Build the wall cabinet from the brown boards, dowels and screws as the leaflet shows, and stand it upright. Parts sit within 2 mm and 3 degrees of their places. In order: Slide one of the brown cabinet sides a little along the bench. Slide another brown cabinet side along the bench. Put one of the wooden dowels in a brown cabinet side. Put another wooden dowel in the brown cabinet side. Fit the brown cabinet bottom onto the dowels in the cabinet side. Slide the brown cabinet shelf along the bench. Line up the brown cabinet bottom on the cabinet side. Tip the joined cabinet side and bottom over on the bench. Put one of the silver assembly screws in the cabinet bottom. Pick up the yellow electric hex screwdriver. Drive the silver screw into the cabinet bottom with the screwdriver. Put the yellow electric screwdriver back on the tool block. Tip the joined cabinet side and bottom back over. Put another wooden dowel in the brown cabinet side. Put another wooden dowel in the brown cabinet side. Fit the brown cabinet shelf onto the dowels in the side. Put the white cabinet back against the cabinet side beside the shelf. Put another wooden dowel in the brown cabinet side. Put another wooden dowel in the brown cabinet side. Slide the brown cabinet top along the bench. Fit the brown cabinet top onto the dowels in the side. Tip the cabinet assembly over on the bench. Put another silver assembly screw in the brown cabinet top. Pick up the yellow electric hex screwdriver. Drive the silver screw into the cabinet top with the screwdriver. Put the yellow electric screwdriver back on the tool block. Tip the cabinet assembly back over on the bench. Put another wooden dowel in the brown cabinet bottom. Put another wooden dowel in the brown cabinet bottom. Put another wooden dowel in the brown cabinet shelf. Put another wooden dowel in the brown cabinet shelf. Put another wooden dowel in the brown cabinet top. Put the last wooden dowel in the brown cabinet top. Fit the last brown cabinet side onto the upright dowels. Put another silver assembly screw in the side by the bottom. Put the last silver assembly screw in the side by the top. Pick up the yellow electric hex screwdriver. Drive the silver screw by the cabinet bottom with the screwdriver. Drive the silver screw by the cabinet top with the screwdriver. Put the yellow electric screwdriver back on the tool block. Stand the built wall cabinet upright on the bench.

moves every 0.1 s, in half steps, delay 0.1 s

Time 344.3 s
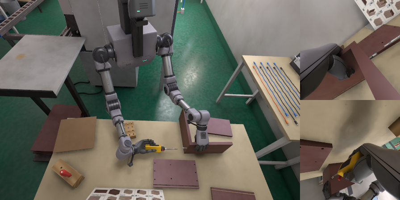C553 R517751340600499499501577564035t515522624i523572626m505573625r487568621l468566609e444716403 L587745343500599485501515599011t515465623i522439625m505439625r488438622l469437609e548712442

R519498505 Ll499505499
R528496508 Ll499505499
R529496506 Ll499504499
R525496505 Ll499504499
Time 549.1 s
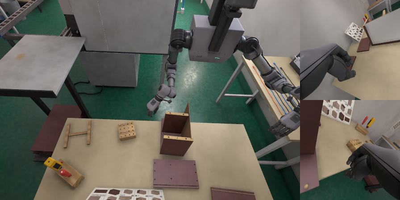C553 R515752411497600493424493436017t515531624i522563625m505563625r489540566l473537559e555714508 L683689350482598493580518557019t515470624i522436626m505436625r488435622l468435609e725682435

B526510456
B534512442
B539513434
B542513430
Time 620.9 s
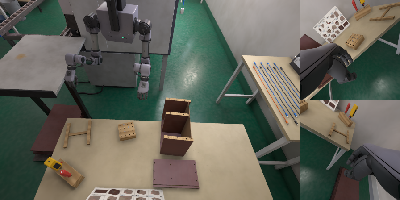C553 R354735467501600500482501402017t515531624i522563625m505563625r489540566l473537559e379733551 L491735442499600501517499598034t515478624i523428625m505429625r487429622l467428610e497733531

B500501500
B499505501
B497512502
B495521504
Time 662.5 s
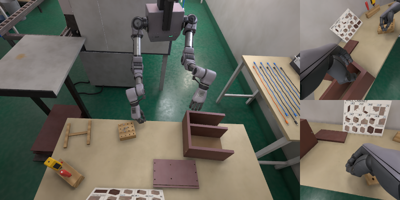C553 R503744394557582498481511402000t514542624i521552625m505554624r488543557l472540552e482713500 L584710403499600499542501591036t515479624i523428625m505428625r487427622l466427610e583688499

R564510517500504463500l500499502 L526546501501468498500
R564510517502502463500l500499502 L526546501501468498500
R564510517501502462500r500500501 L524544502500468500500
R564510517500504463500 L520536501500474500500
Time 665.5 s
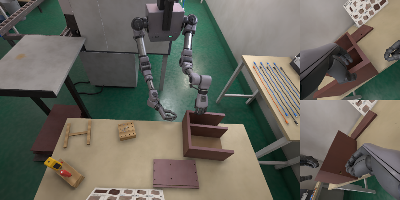C553 R559749406599500490490526404000t514542624i521552625m505555624r488541560l473538555e499720512 L592724403500600500510500599036t515479624i523428625m505428625r487427622l466427610e582695503

L500552503
L500560503
L500560500
L500558500
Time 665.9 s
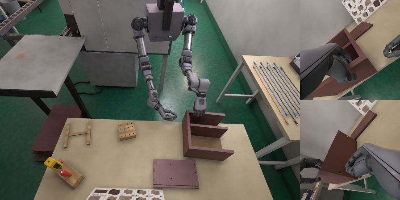C553 R559749406599500490490526404000t514542624i521552625m505555624r488541560l473538555e499720512 L592735403500600500509500600036t515479624i523428625m505428625r487427622l466427610e582698505

L500552500
L500538500
L500520500
hold
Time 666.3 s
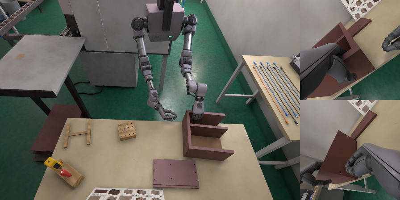C553 R559749406599500490490526404000t514542624i521552625m505555624r488541560l473538555e499720512 L592745403500600500509500600036t515479624i523428625m505428625r487427622l466427610e582700506

Ri500498499
Lt500499500i500502500m500502500r500502500l500501500
Lt500495500i500505500m500505500r500505500l501504500
Lm500505500
Li500505500m500505500r500505500l501504500
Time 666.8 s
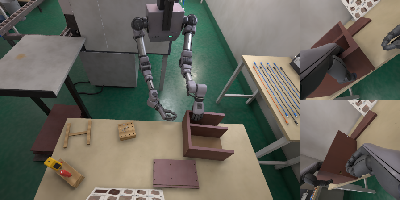C553 R559749406599500490490526404000t514542623i521552625m505555624r488541560l473538555e499720512 L592745403500600500509500600030t515476624i522431625m505431625r487431622l467429610e582700506

Lt500497500i500505500m500505500r500505500l501505500
Lt500497500i500505500m500505500r500505500l501506500
Lt500497500i500505500m500505500r500505500l501506499
Lt500496501i500501500m500501500r500505500l501507499
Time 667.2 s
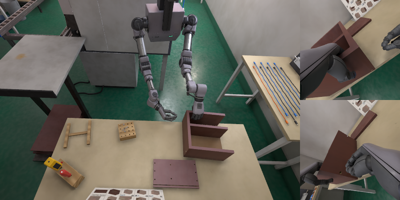C553 R559749406599500490490526404000t514542623i521552625m505555624r488541560l473538555e499720512 L592745403500600500509500600021t515472624i522436626m505436626r488436622l468436610e582700506

Lt500496500r500500499l501506500
Lt500495500r500499500l500499500
Lt500494500r500499500
Lt501490497i500506498m500504498r500501500l500502499
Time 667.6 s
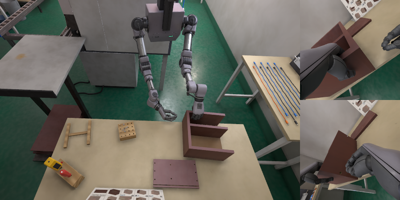C553 R559749406599500490490526404000t514542623i521552625m505555624r488541560l473538555e499720512 L592745403500600500509500600016t515468625i522437626m505437626r488437622l469438610e582700506

Lt504469485i498519493m500511495r500505498
Lt508453469i498529486m500517492r501508497
Ri500497499 Lt509449463i497532484m500518492r501508497l500504499
Lm500518492l500504499
Lt510450463i497532483l500504499
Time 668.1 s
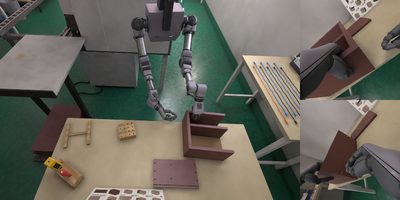C553 R559749406599500490490526404000t514542623i521552625m505555624r488541560l473538555e499720512 L591745403500600500510500600011t514464623i522438625m505438625r488438621l469438609e582700506

Lm500519491l500504499
Ll500504499
Ri500496499 L502500501500498500500
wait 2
R502500501i500497499 L502500501
Lt508459476i498525489m500514494r500506498l500503500
Lt502484494i499509497m500505498r500502499l500501500
Lt500501500i500499500m500499500r500499500l500499500
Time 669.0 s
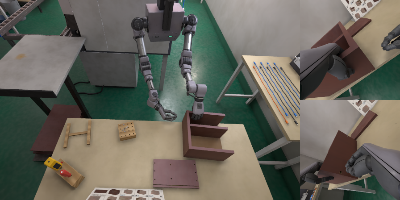C553 R559749406599500490490526404000t514542624i521551625m505555624r488541560l473538555e499720512 L591745403500600500509500600012t514465624i522438625m505437625r488437621l469437609e582700506

hold
Lr500499500l500499500
Ri500498499 Lt500500499i500500499m500500499l500499500
Lt500502500i500498500m500498500r500497500l499497500
Lt500508500i501494500m500494500r499493500l499494500
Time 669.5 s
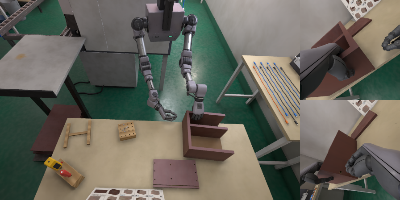C553 R559749406599500490490526404000t514542624i521552625m505555624r488541560l473538555e499720512 L592745403500600500509500600017t514467623i522435625m505434625r488434622l468435609e582700506

Lt501511501i501490500m500490500r499490500l498490500
Lt501510501i501491500m500491500
Li500496500m500497500r500497500l499496500
Lt500502500i500501500m500501500r500501500l500501500
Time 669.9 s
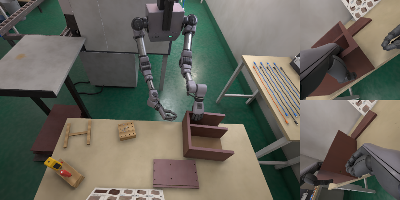C553 R559749406599500490490526404000t514542624i521552625m505555624r488541560l473538555e499720512 L592745403500600500509500600038t515478624i523425625m505425626r487425622l466425609e582700506

Li500503500m500503500r500502500
Lr500502500
hold
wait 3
R483496501t501501500i500499500r500500501 L500482500
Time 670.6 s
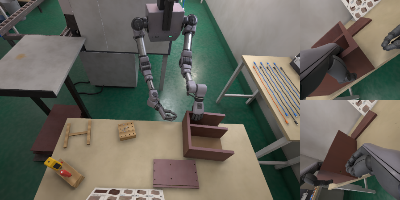C553 R559749406599500490490526404000t514542624i521552625m505555624r488541560l473538555e499720512 L592745403500600500509500600036t515478624i523428625m505428626r487427622l466427609e582700506

R466494503t501496501i500504501m500504501r500499503l500500502 L500460500
R452492504t501490501i501510500m500508501r500499505l500499504 L498444499
R442488506500498503500t501488500i501513500m500509501l500499504 L500436500
R440486515498496512500i501509499r500500503 L500432500
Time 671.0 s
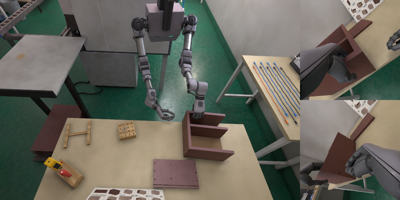C553 R551747407600500490490526404008t515536624i521558626m505560625r489540564l473538558e493723515 L592736403500600500509500600036t515478624i523428625m505428626r487427622l466427609e582698505

R442486522495494522500t500496500i500504500 L502434507
R447486529494492529500l500500501 L514446536500496500500
R453486531494492532500 L527464564500494500500
R456488534496492533500 L534480584502492501500
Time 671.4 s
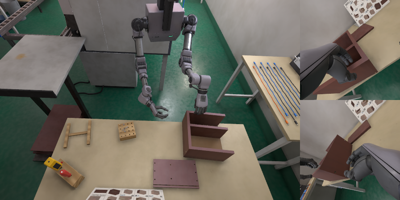C553 R539745412598517494491521403020t515529624i522565625m505564625r489540566l473537559e488727522 L594723408500600499507501600036t515478624i523428625m505428626r487427622l466427609e581702508

R455488532495490535500 L539484590502490501500
R454486530493490533500 L539490590503490500500
R456486531494490532500 L539494590503492500500
R456488531494490532500 L539502590503492500500
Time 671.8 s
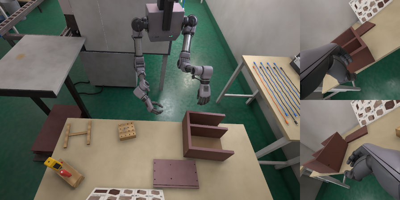C553 R529743419591541499492515401020t515529624i522565625m505564625r489540566l473538560e484729526 L602720427500600499500501600036t515478624i523428625m505428626r487427622l466427609e582713518

R457488532494490532500 L539510590502490501500
R459488531494492532500 L538520589502490501500
R456488531495492535500 L538526589503490500500
R456488534495490535500 L538534589503492500500
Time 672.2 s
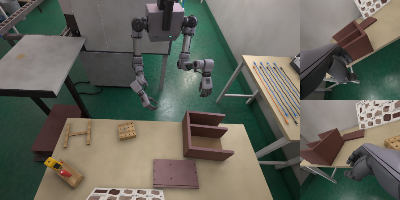C553 R519741426578562502495510401020t515529624i522565625m505564626r489540566l473538560e480730529 L610722446499600499493501600036t515478624i523428625m505428626r487427622l466427609e586723531

R457488532496490533500 L536540585502492501500
R459488531496490533500 L534542584502492501500
R457488532496490533500 L534540581503492500500
R457490532494490532500 L528532566501492498500
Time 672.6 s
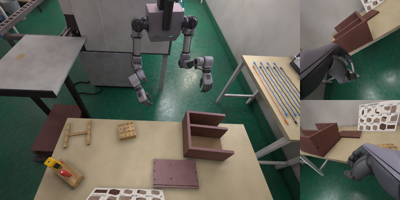C553 R509739433560580505500506400020t515529624i522565625m505564626r489540566l473538560e478731532 L618730464499600500487500599036t515478624i523428625m505428626r487427622l466427609e594731549

R457490532495490535500 L520526551500494500500
R459490531495492535500 L511514527
R461490530496492533500
R459490531496490533500
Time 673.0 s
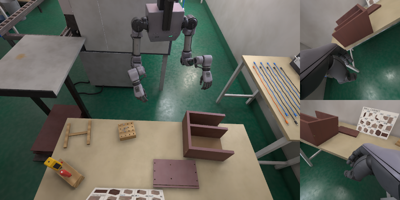C553 R499738441538592504505502400020t515529624i522565626m505564626r489540566l473538560e478732534 L622735473499600500484500599036t515478624i523428625m505428626r487427622l466427609e599733559

R457488532495490535500
R457490532495490535500
R460492532494492532500
R467494527497494526500
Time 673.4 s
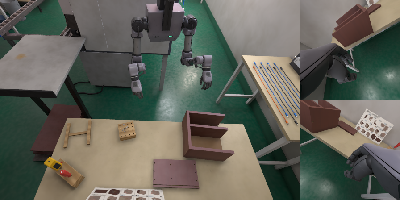C553 R489736448514599502512501401020t515529624i522565625m505564626r489540566l473538560e479733538 L622735473499600500484500599036t515478624i523428625m505428626r487427622l466427609e599733559

R475496521499494520500
R487498510498496512500
hold
hold
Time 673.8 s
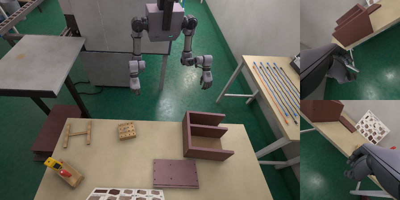C553 R484735451501600500515500401020t515529624i522565625m505564626r489540566l473538560e479733540 L621735473499600500484500599036t515478624i523428625m505428626r487427622l466427609e599733559

hold
B501495496
B501486490
B502475482
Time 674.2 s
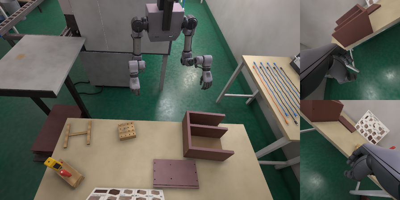C553 R481735451502600500514500401020t515529624i522565626m505564626r489540566l473538560e477733540 L619734472499600500485500599036t515478624i523428625m505428626r487427622l466427609e596733557

B502464475
B502455469
B502447463
B503441459
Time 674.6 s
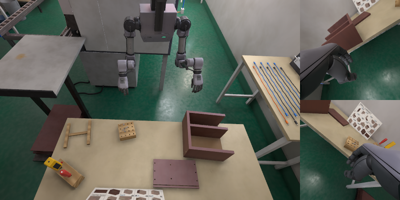C553 R451735453502600500505500400020t515529624i522565626m505564626r489540566l473538560e455733542 L590734461499600500494499600036t515478624i523428625m505428626r487427622l466427609e576733548

B503437456
B503434454
B502432452
B502432452
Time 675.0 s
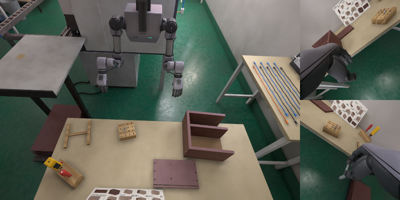C553 R407735460502600500491500400020t515529624i522565626m505564626r489540566l473538560e424733548 L546734449499600501508499600036t515478624i523428625m505428626r487427622l466427609e544733538

B502433453
B503438456
B503442459
B502448463
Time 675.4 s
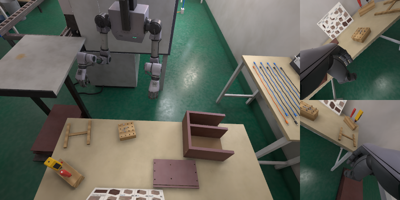C553 R366735474502600500478500402020t515529624i522565626m505564626r489540566l473538560e393733558 L502734444499600501521499598036t515478624i523428625m505428626r487427622l466427609e511733532

B502458471
B502466476
B502475483
B501486490
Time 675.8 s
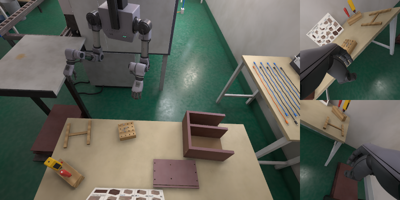C553 R343735484502600500471500404020t515529624i522565625m505564626r489540566l473538560e377733566 L476735444499600501529499596036t515478624i523428625m505428626r487427622l466427609e493733531

hold
hold
hold
hold
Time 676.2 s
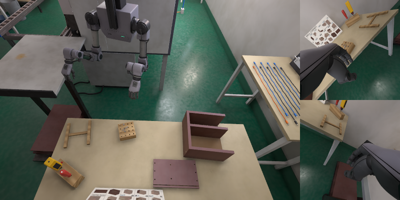C553 R342735485502600500470500405020t515529624i522565625m505564626r489540566l473538560e376733567 L475734444499600501529499596036t515478624i523428625m505428626r487427622l466427609e492733531

hold
hold
hold
hold
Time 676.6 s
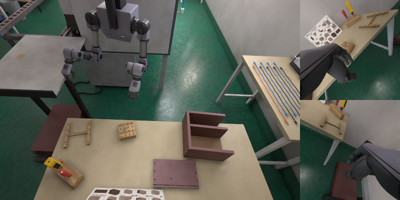C553 R342735485502600500470500405020t515529624i522565625m505564626r489540566l473538560e376733567 L475734444499600501529500596036t515478624i523428625m505428626r487427622l466427609e492733531

hold
Lt500501500i500499500
Lt500506501i501492502m500507495r500503499
Lt500517502i502481502m500519482r501517490l502511497
Lt500527500i502474500m500527464r502531469l506528485
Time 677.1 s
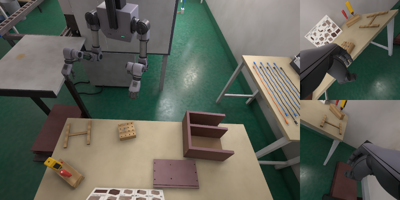C553 R341735485502600500470500405020t515529624i522565626m505564626r489540566l473538560e376733567 L475735444499600501529500596040t515482625i523422627m505433622r487430621l467427609e492733531

Lt500526497i502477497m500519459r501527453l507535463
Lm500508474r500513461l504521457
Lt500508498m500500487r500502481l501506472
Lm500500495r500501493l499499488
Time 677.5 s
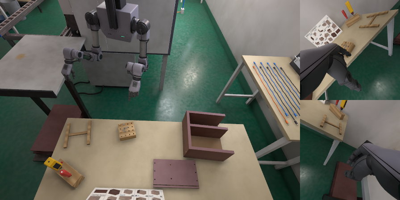C553 R341735485501600500470500405020t515529624i522565626m505564626r489540566l473538560e376733567 L475734444499600501529500596068t515510623i526399626m505457579r489461572l473464567e492733531

Lm500500496r500499496l500500496
Ll500499497
L500502494499496502500t501497501i500501500
L498504480499488504500t501494502i500504500
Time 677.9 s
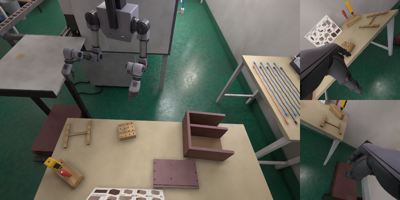C553 R341735485501600500470500405020t515529624i522565625m505564626r489540566l473538560e376733567 L475735444499600501529500596070t515512623i525399626m505456574r489460567l473462560e491733531

L497506466498480506500t500491501i499507499
L495508454496472507500t500490501i500505499
L493512450495468509500t500489499i500504498
L494512448494466510500t500490494i500505496
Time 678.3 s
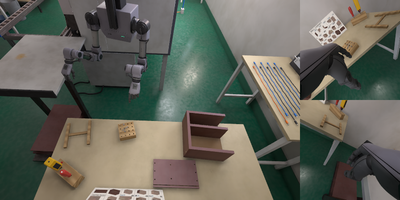C553 R341735485501600500470500405020t515529624i522565625m505564626r489540566l473538560e376733567 L473736436494600498513502599054t515501625i525408626m505456574r489460566l473462560e487732527

L495512446494464510500t500490490i500507492
L494512445494466510500t500490487i499509489
L491512445495466512500t500490489i500509488
L491512448497466510500t500490494i499509492
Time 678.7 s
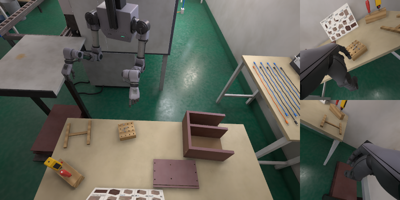C553 R341735485501600500470500405020t515529624i522565625m505564626r489540566l473538560e376733567 L472739424487599492487506599034t516487613i524419616m505456574r489460566l473462560e483730522

L494510448495466509500t500490497i499509496
L494512448494466510500i499510499
L492512447494466510500i500505500
L492512447495466509500t500499500i500505500
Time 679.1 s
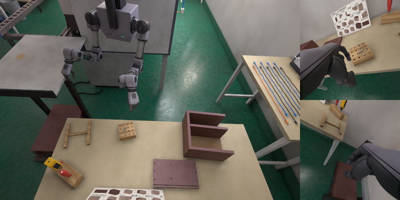C553 R341735485501600500470500405020t515529624i522565625m505564626r489540566l473538560e376733567 L470741413481597486462506592017t516476608i523431610m505456574r489460566l473462560e478727516

L492512447495466509500i500505500
L494512448494466510500t500499500
L493510450494466510500t500497500
L493512450495466512500t500496500
